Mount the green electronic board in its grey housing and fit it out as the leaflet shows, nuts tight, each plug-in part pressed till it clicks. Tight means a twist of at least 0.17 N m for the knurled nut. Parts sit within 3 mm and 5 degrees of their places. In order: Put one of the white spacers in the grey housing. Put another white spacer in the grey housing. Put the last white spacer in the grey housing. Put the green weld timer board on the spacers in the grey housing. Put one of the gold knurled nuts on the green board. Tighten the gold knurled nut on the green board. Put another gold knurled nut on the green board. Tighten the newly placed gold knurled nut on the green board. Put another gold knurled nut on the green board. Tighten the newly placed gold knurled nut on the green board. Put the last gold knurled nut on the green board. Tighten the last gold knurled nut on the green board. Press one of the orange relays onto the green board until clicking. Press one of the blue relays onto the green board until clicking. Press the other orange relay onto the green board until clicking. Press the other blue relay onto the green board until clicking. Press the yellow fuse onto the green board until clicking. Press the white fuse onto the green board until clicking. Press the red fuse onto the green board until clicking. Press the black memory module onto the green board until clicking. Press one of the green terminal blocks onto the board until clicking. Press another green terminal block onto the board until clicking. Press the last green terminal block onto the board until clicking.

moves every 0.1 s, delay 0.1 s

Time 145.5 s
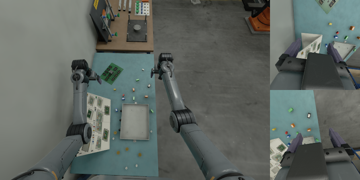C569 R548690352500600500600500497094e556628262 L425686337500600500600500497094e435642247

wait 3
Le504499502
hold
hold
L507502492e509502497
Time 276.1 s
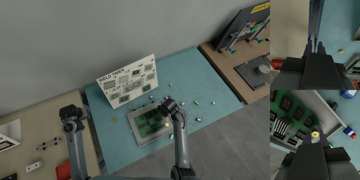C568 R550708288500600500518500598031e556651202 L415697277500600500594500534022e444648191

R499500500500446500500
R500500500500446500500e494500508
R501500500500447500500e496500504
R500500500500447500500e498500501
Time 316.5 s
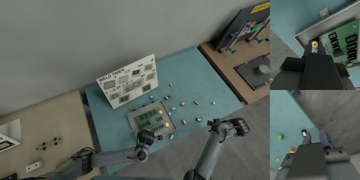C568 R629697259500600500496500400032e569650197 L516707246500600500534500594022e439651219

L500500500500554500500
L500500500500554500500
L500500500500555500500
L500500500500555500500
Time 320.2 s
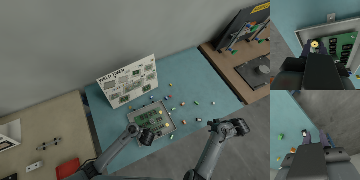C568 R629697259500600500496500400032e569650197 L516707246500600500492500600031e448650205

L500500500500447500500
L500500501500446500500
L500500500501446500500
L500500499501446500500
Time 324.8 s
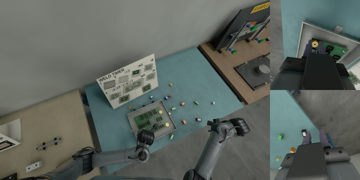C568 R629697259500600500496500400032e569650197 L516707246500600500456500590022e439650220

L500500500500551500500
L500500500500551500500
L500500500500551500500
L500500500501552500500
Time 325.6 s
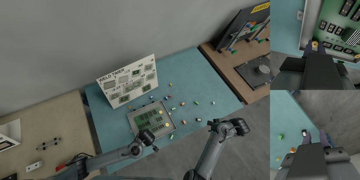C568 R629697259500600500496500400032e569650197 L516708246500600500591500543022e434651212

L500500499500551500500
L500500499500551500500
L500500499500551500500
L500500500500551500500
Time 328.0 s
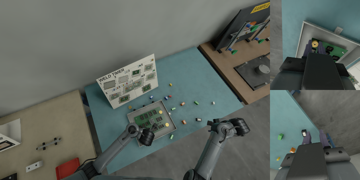C568 R629697259500600500496500400032e569650197 L516708246500600500449500586022e447650206

L500500500500523500500e499500500
L500500500500521500500
L500500500500520500500e499500500
L500500500500519500500
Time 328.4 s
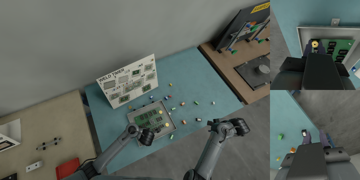C568 R629697259500600500496500400032e569650197 L516708246500600500480500598022e447650206

L500500500500515500500
hold
hold
L500500500500516500500
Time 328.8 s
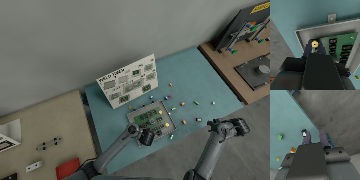C568 R629697259500600500496500400032e569650197 L516708246500600500495500600023e447650206

L500500500500529500500e502500500
L501500500500521500500
hold
hold
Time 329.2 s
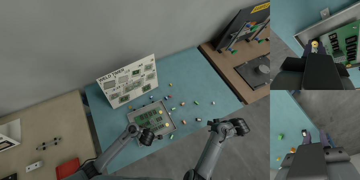C568 R629697259500600500496500400032e569650197 L516708246500600500522500597024e448650206

L500500500500501500515
L500500500500501500508
hold
hold
hold
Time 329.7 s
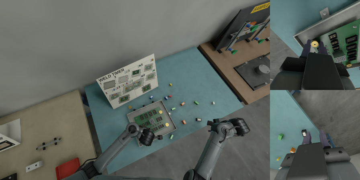C568 R629697259500600500496500400032e569650197 L516708246500600500523500597037e448650206

hold
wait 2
L500499500
L500498500500496500500
L500498500500477500500
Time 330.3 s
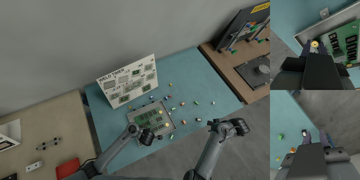C568 R629697259500600500496500400032e569650197 L516708246500600500523500597032e448650205

L500499500500457500500
L499500500500449500500
L499500500500447500500
L500500500501447500500
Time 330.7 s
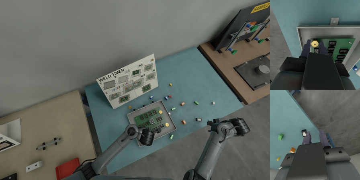C568 R629697259500600500496500400032e569650197 L516707246500600500470500595032e445650205

L500500500501448500500
L500500500500448500500
L501500500500447499500
L500500500500447499500
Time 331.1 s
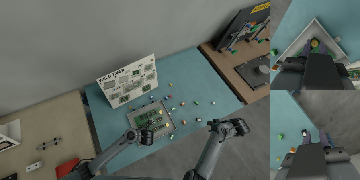C568 R629697259500600500496500400032e569650197 L516707246500600500410500543032e440651205

L499500500500448500500
L500500499500448500500
L501500500500448500500
L500500500500448500500
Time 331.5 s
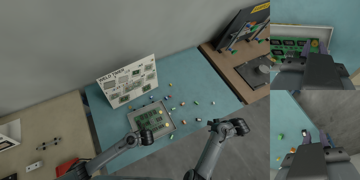C568 R629697259500600500496500400032e569650197 L516707246500600500407500464032e436651206

L500500500500447500500
L500500500500447500500
L500500500500448500500
L500500500500448500500
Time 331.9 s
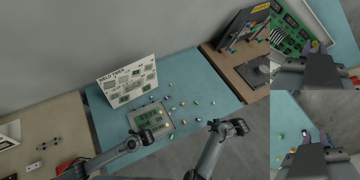C568 R629697259500600500496500400032e569650197 L516707246500600500462500407032e434651208

L500500500500447500500
L500500500500448501500
L500500500500448501500
L500500501500447500500e504500511
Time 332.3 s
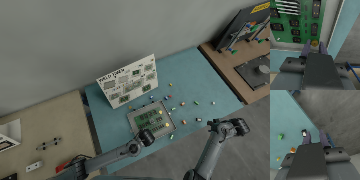C568 R629697259500600500496500400032e569650197 L516707246500600500541500409032e433651211

L499499501500451500500
L497493507500466500500
L493488515500482500513
L488489525500486500500
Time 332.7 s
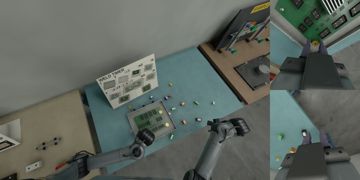C568 R629697259500600500496500400032e569650197 L515706247500600500590500456032e434651216

L485493531500484500500
L484496534500482500500
L484497535500481500500
L484498535500482500500
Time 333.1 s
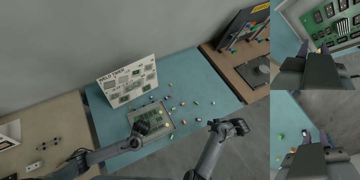C568 R629697259500600500496500400032e569650197 L509702260500600500598500479045e434650218

L484500535500482500500
L483500534500481501500
L483500534501481501500
L484500535501482500500
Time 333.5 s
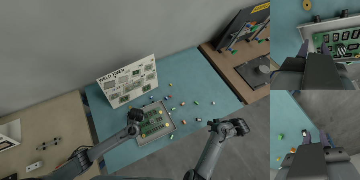C568 R629697259500600500496500400032e569650197 L502702276500600499600500508045e436650221

L484500535500482500500
L484502535500481500500
L485505533501482500500
L488510524501487500500
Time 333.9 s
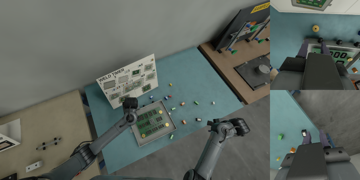C568 R629697259500600500496500400032e569650197 L495702291500600500593500537045e441650226

L493513515500492500500
L497510506
hold
hold
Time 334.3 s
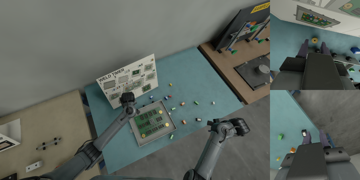C568 R630697259500600500496500400032e569650197 L491707299500600500587500549045e446649227

hold
L500507500
L500514499500500500487
L501515499
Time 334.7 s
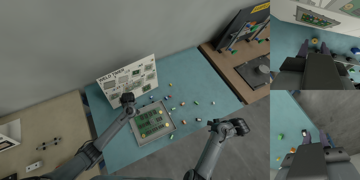C568 R629697259500600500496500400032e569650197 L491708299500600500587500549045e447649226

L500513499
L500508500
L500503500
hold
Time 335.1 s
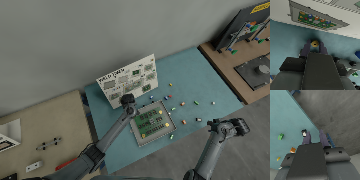C568 R629697259500600500496500400032e569650197 L491713298500600500587500549032e451649224

L500500500500500500481
hold
hold
hold
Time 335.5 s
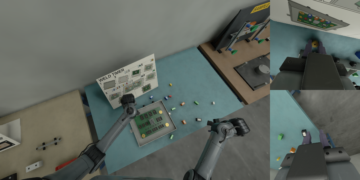C568 R629697259500600500496500400032e569650197 L491714298500600500587500549023e451649224

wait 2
L500490500500497500500
L501480498500494500500
L502477496500490500500
L503479493500485500500
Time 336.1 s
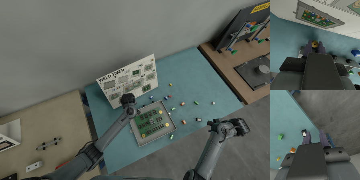C568 R629697259500600500496500400032e569650197 L492708298500600500584500555023e448649225

L504484492500483500500
L505490492499482500500
L505493492499482500500e493497513
L504494492500482500500e493497512
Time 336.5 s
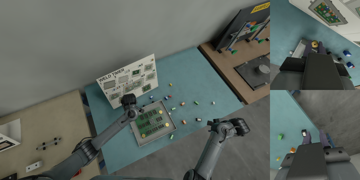C568 R629697259500600500496500400032e569650197 L494702294500600500566500575023e442649230

L504495492500482500500e494498506
L504497492499482500500e495500501
L505498492500482500500e496501499
L504498493500482500500e497500498
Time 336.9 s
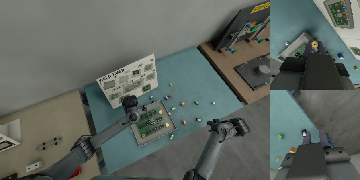C568 R629697259500600500496500400032e569650197 L495700291500600500543500590023e440648233

L504499492500482500500e498499500
L504500492500482500500e498500500
L504499492500483500500e498501498
L504499492500483500500e498501497
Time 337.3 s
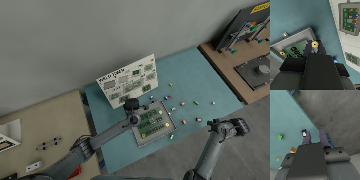C568 R629697259500600500496500400032e569650197 L497699287500600500516500599023e438648233

L504500492500482500500e499501497
L505501492500482500500e500501499
L505501492500482500500e500501499
L504501493500482500500e500501498
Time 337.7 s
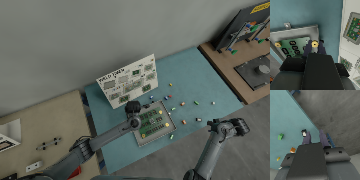C568 R629697259500600500496500400032e569650197 L499700284500600500489500599023e438648232

L504501492500482500500e500501499
L504501492500482500500e500501498
L504502492500482500500e501501496
L504503492500482499500e501501494
